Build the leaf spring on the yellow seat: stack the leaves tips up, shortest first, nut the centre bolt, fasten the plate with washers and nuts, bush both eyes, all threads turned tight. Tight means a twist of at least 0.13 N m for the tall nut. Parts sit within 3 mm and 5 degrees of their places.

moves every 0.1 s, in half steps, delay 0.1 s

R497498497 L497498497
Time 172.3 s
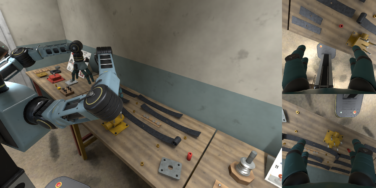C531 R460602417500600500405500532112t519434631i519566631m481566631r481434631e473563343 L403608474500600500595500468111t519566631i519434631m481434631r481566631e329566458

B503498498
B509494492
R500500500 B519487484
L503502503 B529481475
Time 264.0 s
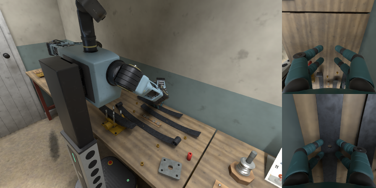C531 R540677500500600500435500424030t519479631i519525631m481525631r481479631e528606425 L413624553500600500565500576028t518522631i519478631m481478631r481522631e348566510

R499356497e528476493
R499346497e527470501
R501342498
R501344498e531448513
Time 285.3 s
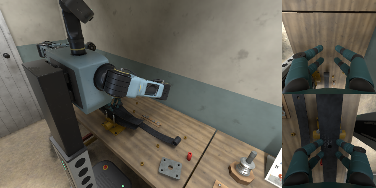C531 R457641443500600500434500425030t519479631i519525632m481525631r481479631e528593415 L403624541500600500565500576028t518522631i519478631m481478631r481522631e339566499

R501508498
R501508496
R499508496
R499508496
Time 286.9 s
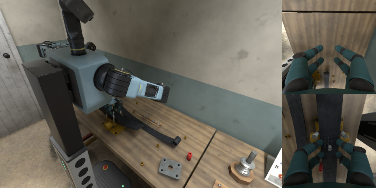C531 R458651443500600500434500424030t519479631i519525632m481525631r481479631e528596413 L403624541500600500565500576028t518522631i519478631m481478631r481522631e339566499

hold
hold
R499506497t500527487i500459478m500459479r500539477 L505502491496500494500t500509500i500490500m500490500r500510500
Rt500516493i500472488m500472489r500526488 L514506484491500490500t500519500i500481500m500481500r500519500
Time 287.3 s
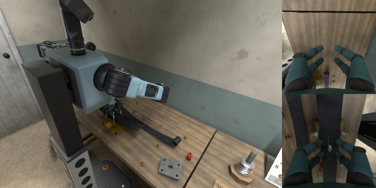C531 R458652443500600500434500424030t519479631i519525632m481525631r481479631e528596413 L403624541500600500566500576028t518522631i519478631m481478631r481522631e339566499

R499504497t500500499i500493498m500493498r500504498 L536520462486500485500m500482500
R499502497t500492500i500504500m500504500r500492500 L561534441484500480500
Rt500491500i500506500m500505500r500491500 L578546421482500479500
R501496498t500491501i500507500m500507500r500490500 L588552410480500478500
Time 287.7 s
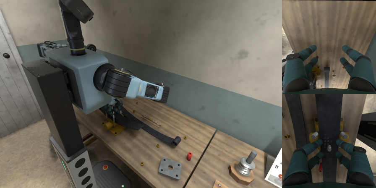C531 R457652443500600500434500424031t519477630i519524631m481524631r481478631e528596413 L408627536507600494566500576062t518540631i519461631m481462631r481539631e340566499

R501482498t500496500i500507500m500506500r500491500 L592554405482500479500
R505464498t500495500i500510500m500508500r500493500 L595554402482500479500
R520442498506500506500t500490500i500512500m500512500r500489500 L594556401484500480500
R542432500511500510500t500490500m500510500r500491500 L594556401484500480500
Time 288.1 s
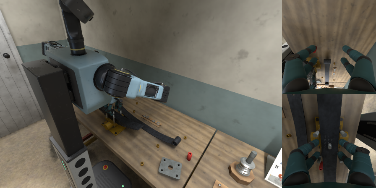C531 R458648443500600500434500424050t519468631i519533631m481533631r481467631e528595413 L425637520519597483566501575065t518541631i519459631m481460631r481540631e344565503

R577442503514500515500i500506500 L592558401484500480500e556500547
R611462504515500518500r500497500 L594558399483500477500
R632482499515500518500 L592558401483500477500
R642494494516500516500 L591558402483500477500
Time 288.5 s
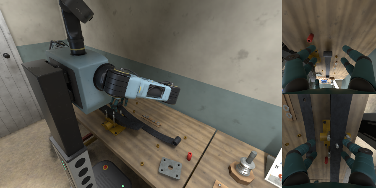C531 R470640444491599507434499424066t519459631i519541631m481541631r481459631e537590403 L440646505529592474566500575065t518541631i519459631m481459631r481541631e353565511

R642500486514500513500 L587558403482500479500
R641504477513500513500 L583554408484500480500
R640508468513502513500 L569544422485500482500e577528527
R637512459513502513500 L553534440490500486500
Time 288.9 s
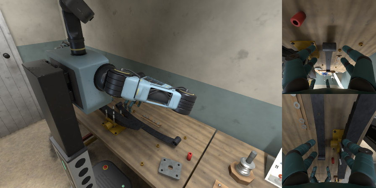C531 R489640443483598514435499424066t519459631i519541631m481541631r481459631e546583376 L452654492537587467566501575065t518541631i519459631m481459631r481541631e366569517

R634516449513502513500 L532520462
R630516441513500511500 L515510480498500495500
R625518433513500511500 L505502491
R619520425513500511500
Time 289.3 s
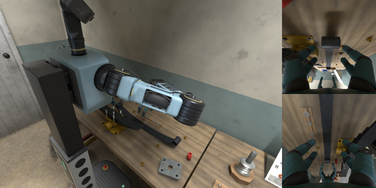C531 R513643435475595521434499425066t519459631i519541631m481541631r481459631e544575353 L460659484542583463566500575065t518541631i519459631m481459631r481541631e374572520

R614524417511500512500
R609526411511500512500
R605530405511500512500
R601532404511500510500
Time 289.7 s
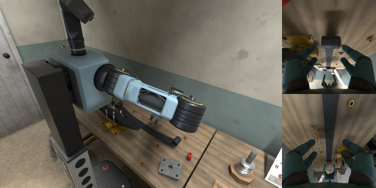C531 R532646422468591527434499425066t519459631i519541631m481541631r481459631e538568339 L460659484542583463566500575065t518541631i519459631m481459631r481541631e374572520

R598536401511500510500
R593540401511500510500
R590544406511500512500
R585548413511500510500
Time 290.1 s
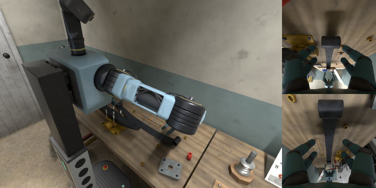C531 R548652407462587533434500425066t519459631i519541631m481541631r481459631e534565333 L460659484542583463566500575065t518541631i519459631m481459631r481541631e374572520

R572542432510500508500
R556534449507500505500
R533520471
hold
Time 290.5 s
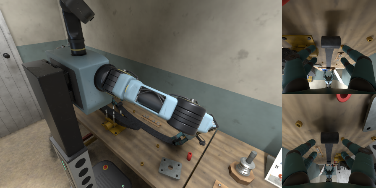C531 R558658397458583537434500425066t519459631i519541631m481541631r481459631e535568335 L460659484542583463566500575065t518541631i519459631m481459631r481541631e374572520

hold
hold
hold
R498498499500500500500
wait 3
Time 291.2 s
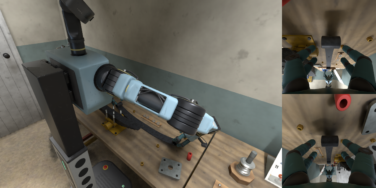C531 R560660395458582537434500425066t519459631i519541631m481541631r481459631e536569336 L460659484542583463566500575065t518541631i519459631m481459631r481541631e374572520

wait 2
R497498503
L496500501
hold
R496500501
hold
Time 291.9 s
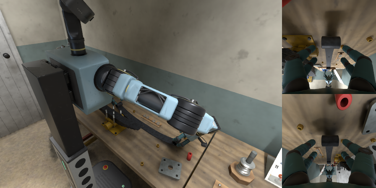C531 R560660396458582537434500425066t519459631i519541631m481541631r481459631e536569336 L460659484542583463566500575065t518541631i519459631m481459631r481541631e374572520

hold
R498498499
R490498503500502500500t500503500i500495500m500495500r500505500 L499504502t500497500i500504500m500505500r500496500
R480502508500504500500t500513499i500480498m500480498r500520498 L502512507500502500500t500487499i500519498m500519498r500481498
R472508514t500505500i500493500m500492500r500507500 L504520506t500497500i500506500m500506500r500495500
R471518515t500517497i500476495m500476495r500524495 L508526501t500485498i500522496m500522496r500478496
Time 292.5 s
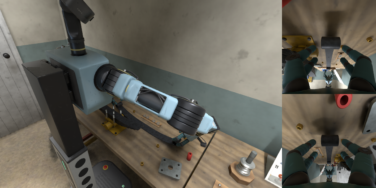C531 R559660396458582538434500425058t519462631i519536631m481536631r481464631e536568336 L460659485542583463566500575058t518538631i519463631m481464631r481537631e374572520

R475524517t500497501i500506501m500507501r500494501 L509526493t500503501i500494501m500494501r500506501
R480528516i500508501m500508501 L512528489i500493501
R482528515t500495501i500509501r500487502 L510524491t500505501i500492501r500512501
R489516509i500505500 L506514494i500495500
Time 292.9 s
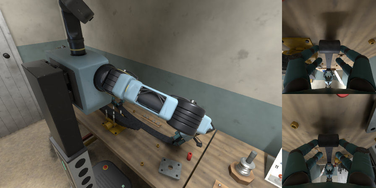C531 R556662398458583538433500426048t519467631i519531631m481525630r481475630e536569336 L461663484542583462567500574047t518533631i519469631m481474630r481527631e378574520

Rt500499500i500501500 Lt500501500i500499500
L497500497501500498500r500501500
Rt500512500i500488500m500488500r500512500 Lt500488499i500512500m500512500r500488500
hold
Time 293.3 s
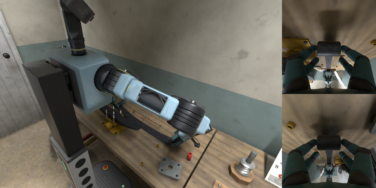C531 R554665400458582538433500426058t519464631i519537631m481535631r481465631e536570337 L462665483542583462567500574057t518537632i519463631m481465631r481536631e379575520

Rt500512500i500488500m500488500r500512500 Lt500488500i500512500m500512500r500488500
Rt500513500i500487500m500488500r500513500 Lt500488500i500513500m500513500r500487500
Rt500501500i500487500m500489500r500508500 Lm500508500r500491500
Rt500507497i500489496m500489496r500511496 Lt500493497i500512496m500511496r500489496
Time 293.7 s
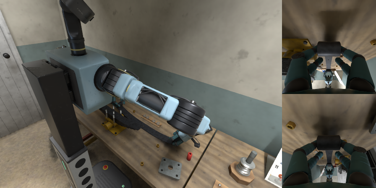C531 R554665400458582538433500426032t519476632i519525632m481523631r481477632e536570337 L462665483542583462567500574032t518524631i519475632m481477631r481523631e379575520

Rt500518492i500474488m500477489r500523488 Lt500484492i500528487m500523488r500477488
Rt500529486i500463478m500468479r500534478 Lt500474487i500541477m500534478r500467479
Ri500461477r500528481 Lt500473487i500540477m500528481r500472482
R498496499m500480487r500520487 L498498499t500474488m500520487r500481488
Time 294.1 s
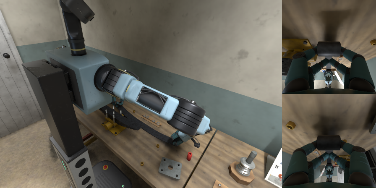C531 R554665400458582538433500426031t519476631i519523631m481507626r481493626e536570337 L462665483542583462567500574029t518523630i519477631m481493626r481508626e379575520

L498496499m500519488
R498494499 L498494499t500478490
R496484499 L497484501
R496468499 L497470501
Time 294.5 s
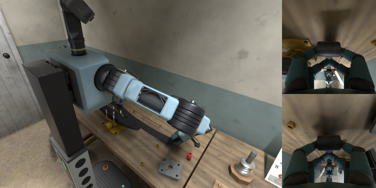C531 R554665400458582538433500426031t519477630i519523631m481505625r481495625e536570337 L462666483541583461568501574026t518519628i519476631m481495625r481506625e379575520

R496444499 L496446501501498498500
R494418498 L494420500
R490390499501500503500 L487392502499498497500
R486374497 L482374502499498496500e439452487
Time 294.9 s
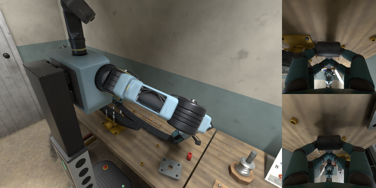C531 R554659400458582538433501426031t519477630i519523631m481505625r481495625e535567334 L462659483541583461568501574026t518519628i519476631m481495625r481506625e376573520

R480366497502500505500e464460458 L474366502498498495500e427452479
R473364497504500506500e459470458 L466366501496498492500t500480492
R462368500506500508500e457476460 L453370501493498491500
R449374499509500511500t500523490i500462478e454476461 L440376502491498489500
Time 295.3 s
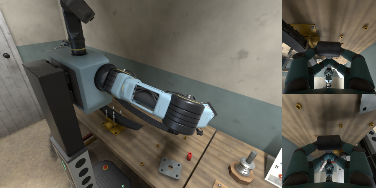C531 R552642400457582539433501426026t519480629i519522631m481505625r481495625e529560328 L460642483543582461567500574025t518519628i519477631m481495625r481506625e366566517

R432386500510500514500e452472462 L421388502488498485500
R418402499514500515500 L402404502486496485500
R401426499515500518500 L383428502485496482500
R391452498517500519500 L370456502483496481500
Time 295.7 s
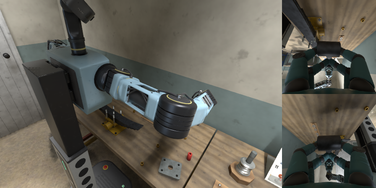C531 R544623400453577542434500425026t518481629i519522631m481505625r481495625e521556321 L451623484547577457567500574025t518519628i519477631m481495625r481506625e347564506

R386480499517500519500 L368484501483496481500e394534334
R390502500515500518500 L373506500484496484500
R399518499512502515500 L385520502487496487500
R411528499509502511500 L398530501491496490500
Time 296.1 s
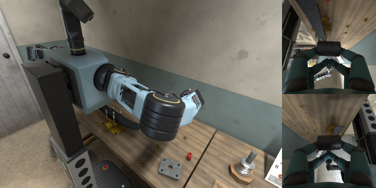C531 R524617401444568548435501424026t519481629i519523631m481505625r481495625e513552317 L429617484555568451566500575026t518520629i519477631m481495625r481506625e329569482

R425530497506502508500 L415532500494496494500
R439528498 L430530501495496496500
R452524498503502503500 L445526500
R465518498 L457520502
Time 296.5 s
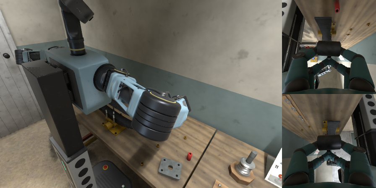C531 R511622401441563550436500424026t519481629i519523631m481505625r481495625e510551315 L415622484558563449566500575026t519520629i519477631m481495625r481506625e324569467

R475514498 L470514500e497502473
R486508497 L478508501e498504480
R491504497 L485504501
hold
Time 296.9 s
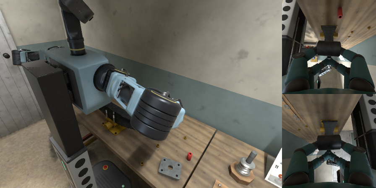C531 R506625402440563550436500423026t519481629i519523631m481505625r481495625e510550315 L410625484559563449566500575026t519520629i519477631m481495625r481506625e323569463

L493498502499498497500
R501498496
hold
hold
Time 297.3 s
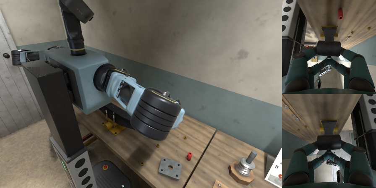C531 R505625402440563550436500423026t519481629i519523631m481505625r481495625e510550315 L409626484559562449566500575026t519520629i519477631m481495625r481506625e323569462

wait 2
R503500497499504502500t500522491 L497498501
R503504497499504504500 L497502501497496503500
R503508499496502505500 L497506501494496504500
R504510499496502505500 L497510501494496504500
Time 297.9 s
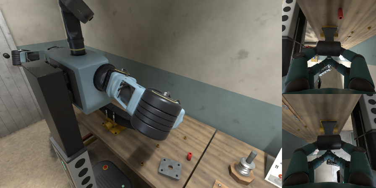C531 R505626401440562550436500423026t519481629i519523631m481505625r481495625e511550316 L409626484559562448566500575026t519520629i519477631m481495625r481506625e323569463

R504512499494504504500 L497510501494498504500
R504512499496504505500 L497512501
R503512497497504503500 L497510501
R503512497 L496512501497496501500
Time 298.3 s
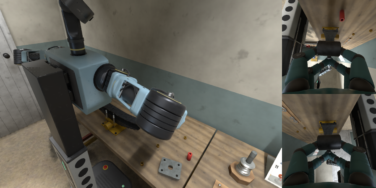C531 R505628402438562548436496423026t519481629i519523631m481505625r481495625e514551317 L410628484557562446566504575026t519520629i519477631m481495625r481506625e324569466

R501512496 L496510501
R501514496 L496510501
R501514496 L497510501
R503514497 L497512501
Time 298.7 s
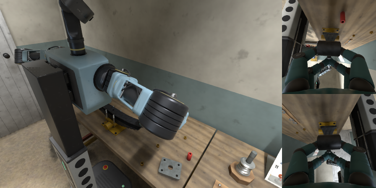C531 R505631402438562548436495423026t519481629i519523631m481505625r481495625e515552318 L409631484557562446566505575026t519520629i519477631m481495625r481506625e324569467

R503512497 L497512501
R503512497i500460477 L497512501e501508498
R501512496 L496510501
R501512496 L496510501
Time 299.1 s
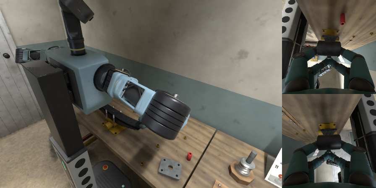C531 R505633402438562548436495423026t519481629i519523631m481505625r481495625e517553319 L410633484557562446566505575026t519520629i519477631m481495625r481506625e324569468

R501512496 L496510501
R503512497 L497510501
R503512497 L497510501
hold
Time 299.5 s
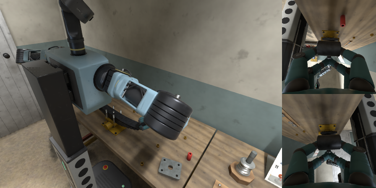C531 R505636402438562548436495423026t519480629i519523631m481505625r481495625e518554319 L409636484557562446566505575026t519520629i519477631m481495625r481506625e325570469

hold
R501502496
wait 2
R501496498500500500500 L498496499500500500500
hold
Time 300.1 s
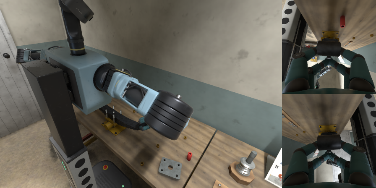C531 R505636402438562548436495423026t519480629i519523631m481505625r481495625e519554320 L410636484557562446565505575026t518520629i519477631m481495625r481506625e325570470

hold
Rt499521492
R499496497500500500500 L498496499500500500500
hold
Rm500481487r500519487
Rm500482487r500518487 Lm500518488r500482489
R498500499t499519493i500463480m500484489r500516489 L498500499t500481493i500537480m500516489r500484490
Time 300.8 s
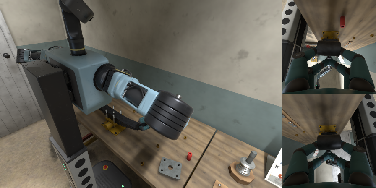C531 R505636402438562548436495423026t519480629i519523631m481505625r481495625e519554320 L410636484556563446566505575026t519520629i519477631m481495625r481506625e325570470

Rt500509498i500482494m500494496r500506496 Lt500491498i500518494m500506496r500494496
Rt500499500i500501500m500503500r500497500 Lt500501500i500499500m500497500r500503500
Rt500497500i500503500m500506500r500494500 Lt500503500i500497500m500494500r500506500
Rt500495501i500504500m500507501r500493501 Lt500505501i500496500m500493501r500507501
Rt500485502i500512500m500522504r500478504 Lt500515501i500489499m500478504r500521504
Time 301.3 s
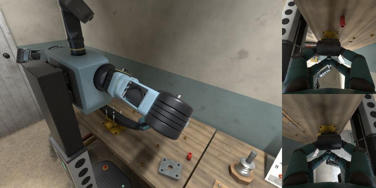C531 R505636402438562548436495423031t519479628i519526631m481509625r481491625e519554320 L410636484556563446566505575031t519521628i519474631m481492625r481509625e325570470

Rt499477502i500518499m500527505r500473505 Lt500523502i500483499m500473505r500526505
Rt499476501i500513500m500525505r500475505 Lt500522502i500488500m500475505r500524505
Rt499492501i500505500r500484503 Lt500507501i500494500m500483503r500516503
Rt500502500m500508501r500492501 Lt500498500r500509501
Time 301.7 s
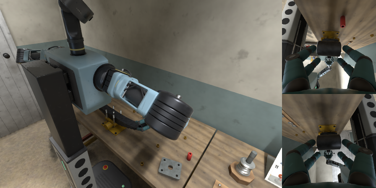C531 R505636402438562548436495423069t518456631i519541631m481534630r481466630e519554320 L409636484556562446566506575067t519543631i519460631m481467630r481533630e325570470

R501498498 Lt500495500i500501500
R501488498500504500500m500502500r500498500 L498488499501498498500r500502500
R503476499t500499500i500502500m500504500r500496500 L498472499t500497500i500503500m500502500r500498500
R508462496495504496500t500486500i500514500m500515500r500485500 L515458505502494501500t500488500i500512500m500512500r500488500
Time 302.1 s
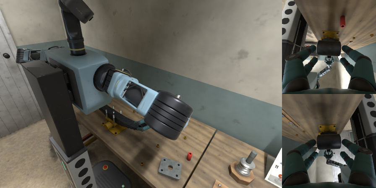C531 R505635402438562548436495423063t519461631i519540631m481539631r481461631e518554320 L409636484557562446565505575062t519539631i519460631m481461631r481539631e325570469

R515454493489502488500t500480500i500521500m500522500r500478500 L542450513506490506500t500488500i500512500
R542460483482500479500t500481500i500519500r500481500 L579462523509488510500t500488500i500512500m500512500r500488500e512504551
R574476475476500473500 L607482533509488510500t499500500i500502500m500502500r500499500
R604492468473500467500t500496500 L626504539510488508500t500490498i500515497m500515496r500485497
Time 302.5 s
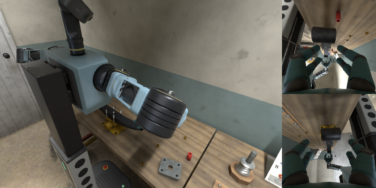C531 R508630400442567546435495425097t519443631i519556632m481556631r481444631e514550317 L414629485557565450562505578041t519528631i519470631m481471631r481529631e325569470

R622506464473500467500 L635518543508488507500t500499500i500501500m500502500r500499500
R630514467473500467500 L638530541510488508500t500496500i500505500m500504500r500496500
R633522472472500465500e539518522 L637536539510488508500t500494499i500509498m500509498r500491498
R626528484471500462500 L634546536510488508500t500500501i500500501m500500501r500501501
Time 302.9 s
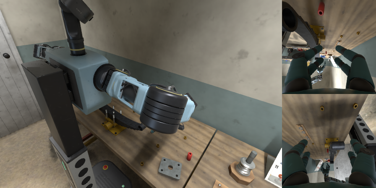C531 R528630394457584533434496425106t518439631i519561631m481561631r481439631e515549318 L438632493556571457557505582030t519523631i519477631m481478631r481523630e335568493

R618534496471500460500 L630552534509488505500t500495499i500508498m500508498r500492498
R604538511469500460500 L626562533509488505500t500502501i500497501m500496501r500504501
R591540523469500460500 L622568532510486508500r500503501
R581540528469500460500 L619576530510486508500
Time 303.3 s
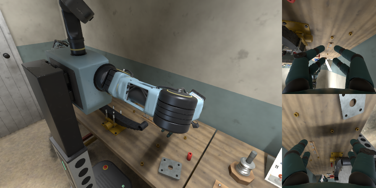C531 R547636394475595519433497425106t518439631i519561631m481561631r481439631e523553323 L458641499555575463552504585022t518520631i519481630m481482630r481519630e357565513

R575538528471500460500 L617582530510486508500m500497501
R567534519476500466500 L613586529510488508500
R560526510482500473500 L611588528512488508500
R541518504488500481500 L609586527511488510500
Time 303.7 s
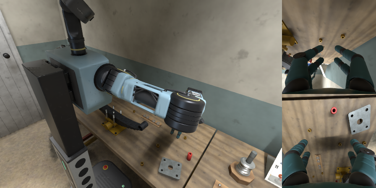C531 R560642397494600504433498426106t518439631i519561631m481561631r481439631e531560330 L477654504553579469547503588027t518522631i519479631m481478631r481522631e381568521

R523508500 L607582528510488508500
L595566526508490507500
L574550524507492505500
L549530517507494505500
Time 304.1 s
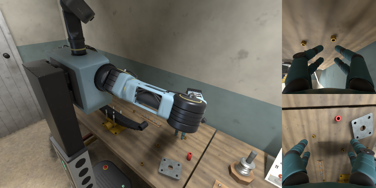C531 R565644397500600499433499426106t518439631i519561631m481561631r481439631e533562333 L494666508550583475542502591027t518522631i519478631m481478631r481522631e402576520

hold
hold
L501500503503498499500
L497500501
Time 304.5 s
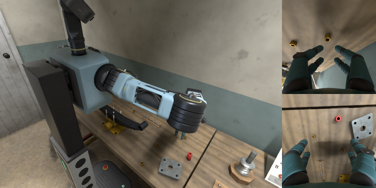C531 R565644397500600499433500426106t518439631i519561631m481561631r481439631e533562333 L499669510549584478540500592027t518522631i519478631m481478631r481522631e409578518

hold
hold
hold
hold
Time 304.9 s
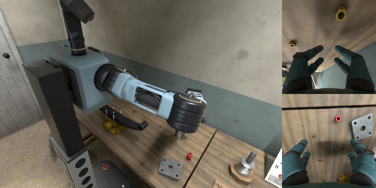C531 R565644397500600500433500426106t518439631i519561631m481561631r481439631e533562333 L499669510550584479540500592027t518522631i519478631m481478631r481522631e409578518

hold
L489488507
L478482516
L455486533500502500500
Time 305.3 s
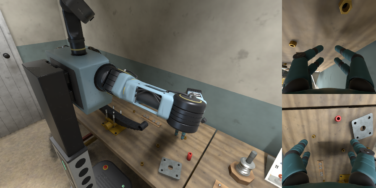C531 R565644397500600500433500426106t518439631i519561631m481561631r481439631e533562333 L498669510550584479540499592027t518522631i519478631m481478631r481522631e409578518

L437498548
L434508549
L445510542
L463508527
